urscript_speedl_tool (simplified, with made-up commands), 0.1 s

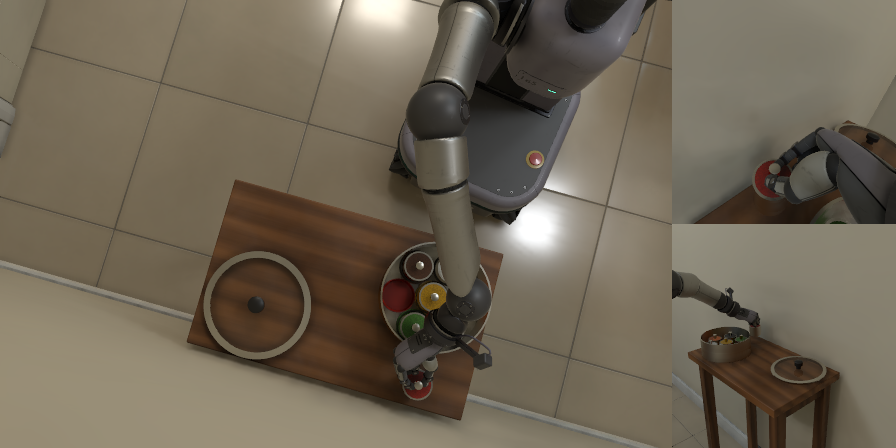R 140 1301 -129, 14 76 -64, -98 0 -21, 3, tips 13 27 104, 14 48 105, 6 37 58, -8 34 52. Base. Camera 1388, 0 99 11, 100 0 0

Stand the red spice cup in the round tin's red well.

speedl(in_tool([0.017, 0.011, -0.129, -0.44, -0.01, 0.51]), a=5)
rq_move(255)
set_thumb([0.000, 0.000, 0.000])
set_index([0.000, 0.000, 0.000])
set_middle([0.000, 0.001, -0.017])
set_ring([0.000, 0.000, 0.000])
set_base([0.000, 0.000, 0.00])
